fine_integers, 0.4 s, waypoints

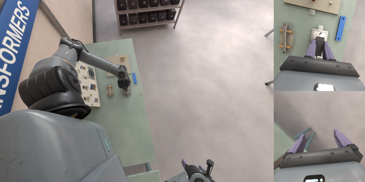R 398 -280 142, 18 15 -97, 68 -73 1, 94. L 276 442 90, 12 38 -92, 95 -31 0, 27. Base. Head 62 69. Camera 186 49 922, 17 32 -93, 88 -47 0
39793,-27992,14230,-28387,-11224,-3362,9400,27642,44207,9042,-23190,-16741,-4764,2658,0,0,0,10844,11995

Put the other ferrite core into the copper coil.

39786,-27982,14207,-28386,-11223,-3364,9400,27645,44172,8324,-23190,-16751,-4778,1673,-8,-8,3,10819,11993
